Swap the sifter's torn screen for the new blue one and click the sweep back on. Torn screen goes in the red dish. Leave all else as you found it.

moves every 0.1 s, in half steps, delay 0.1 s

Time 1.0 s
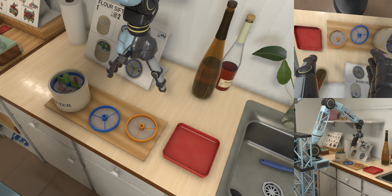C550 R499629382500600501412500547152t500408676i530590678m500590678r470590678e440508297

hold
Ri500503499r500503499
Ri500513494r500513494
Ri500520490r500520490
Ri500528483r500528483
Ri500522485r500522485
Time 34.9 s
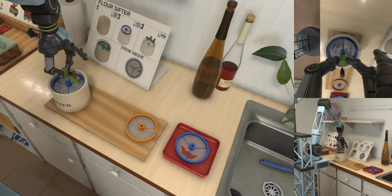C550 R428646407501600503541497591014t500480674i530599675m500517677r470599675e420509312

R500516500
R500514500
hold
hold
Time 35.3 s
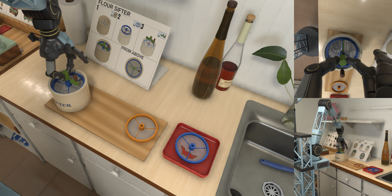C550 R428650407501600503541497591014t500480674i530599675m500517677r470599675e421510314

hold
R499512497
R500522500
R500524500
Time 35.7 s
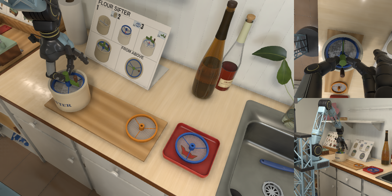C550 R428652407501600503541497591014t500480674i530599675m500517677r470599675e421510314

R500520500
R501520498
R500526500
hold
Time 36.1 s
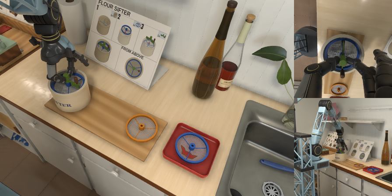C550 R427654407502600504541496591014t500480674i530599675m500517676r470599675e421511316

hold
R502514501
R502506501
R502500501
R502494501
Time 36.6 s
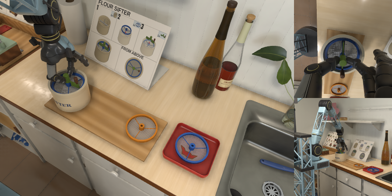C550 R427654407502600503541496591014t500480674i530599675m500517677r470599675e421511316

R502494501
R501494498
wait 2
R500498500t500517493m500474488
Rt500499500m500499500
R503500499m500501500
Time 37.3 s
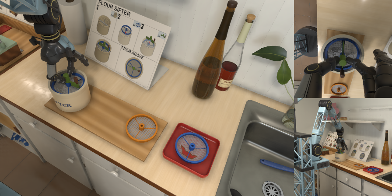C550 R427653407502600503541496591015t500479674i530599675m500518677r470599675e421511316

hold
Rt500500499
R500500500m500500499
Rt500496500i500502499m500504500r500502499
R500496500t500489501i500514492m500511500r500514492
R500478500t500484501i500515491m500515501r500515491
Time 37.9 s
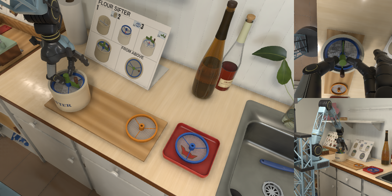C550 R428653407501600503541497591023t500475674i530600675m500522677r470600675e421511316

R501456498t500485501i500513492m500514501r500513492
R497430492t500487501i500507494m500512501r500507494
R493416486497500501500t500493500i500506495m500507500r500506495
R486412475495500502500t500497500i500509492r500509492
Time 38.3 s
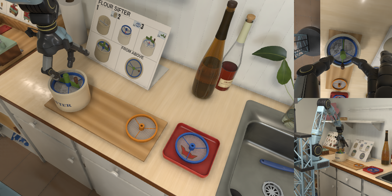C550 R427642406501600503541496591055t500459676i530614665m500538678r470614665e419508310

R481420467495500502500t500499500i500509493r500509493
R482440465
R485460472496500500500
R493480486
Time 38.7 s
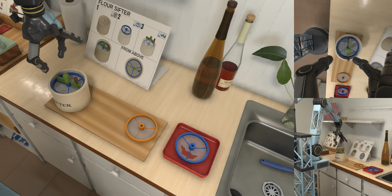C550 R423627399500600502541498591059t500457676i530625657m500540678r470625657e415505297

R499494497497500501500
hold
hold
hold
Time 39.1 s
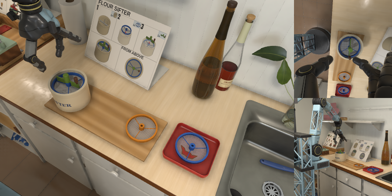C550 R423625398500600500541500591059t500457676i530624657m500540678r470624657e415504295

hold
hold
hold
hold
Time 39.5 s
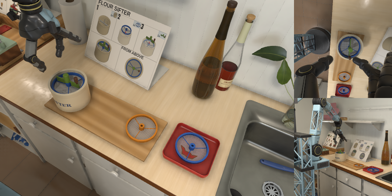C550 R423625398500600500541500591059t500457676i530624657m500540678r470624657e415504295

hold
hold
hold
hold
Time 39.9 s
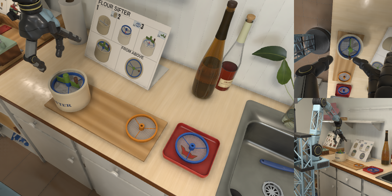C550 R423625398500600500541500591059t500457676i530624657m500540678r470624657e415504295

done
